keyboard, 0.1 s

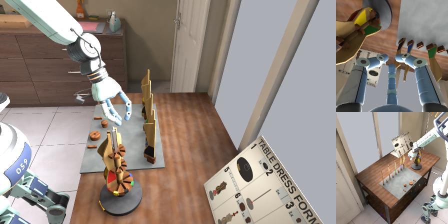R -133 466 556, 40 90 -18, 31 5 95, 20, tips 0 -18 147, 15 9 146, -16 9 147. Base. Camera 717, 4 61 79, 100 -7 0

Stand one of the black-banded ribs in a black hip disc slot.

> d15 f8 w13 i1 e2 l1
